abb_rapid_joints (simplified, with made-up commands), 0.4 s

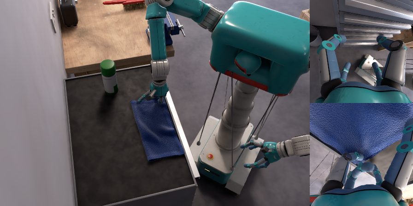R joints 127 58 -142 106 127 -48 173, 448 -299 976, -1 -1 -100, -70 -71 1, 36, tips 0 -2 119, 97 0 107, 0 47 123, 18 0 80. L joints 63 66 -64 104 -73 41 -51, 506 162 970, 24 -70 -67, -10 -70 70, 91, tips 0 52 123, 52 0 123, 0 -52 123, -52 0 123. Torso joints 445. Camera 1237 147 2109, -53 -31 -79, -51 86 0
T_ROB_R: MoveAbsJ [127.2,58.4,-141.9,106.2,126.8,-48.3,172.7], v10, fine, tool0;
T_ROB_R: g_MoveTo 36.4;
T_ROB_R: Set_thumb [0.0,-2.5,118.8];
T_ROB_R: Set_index [97.4,0.0,106.9];
T_ROB_R: Set_middle [0.0,47.4,122.9];
T_ROB_R: Set_ring [17.6,0.0,79.7];
T_ROB_L: MoveAbsJ [62.7,66.0,-64.1,104.0,-72.6,40.7,-51.1], v10, fine, tool0;
T_ROB_L: g_MoveTo 91.0;
T_ROB_L: Set_thumb [0.0,52.2,122.7];
T_ROB_L: Set_index [52.1,0.0,123.1];
T_ROB_L: Set_middle [0.0,-52.3,123.1];
T_ROB_L: Set_ring [-51.8,0.0,123.1];
Set_torso [445.3];

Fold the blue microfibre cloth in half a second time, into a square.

T_ROB_R: MoveAbsJ [127.0,57.2,-141.3,104.8,128.0,-48.7,172.4], v30, fine, tool0;
T_ROB_R: g_MoveTo 37.4;
T_ROB_R: Set_thumb [0.0,-2.7,119.0];
T_ROB_R: Set_index [98.6,0.0,105.2];
T_ROB_R: Set_middle [0.0,47.6,122.7];
T_ROB_R: Set_ring [17.8,0.0,79.7];
T_ROB_L: g_MoveTo 91.2;
T_ROB_L: Set_index [52.2,0.0,123.0];
T_ROB_L: Set_middle [0.0,-51.7,123.2];
T_ROB_L: Set_ring [-51.5,0.0,123.1];
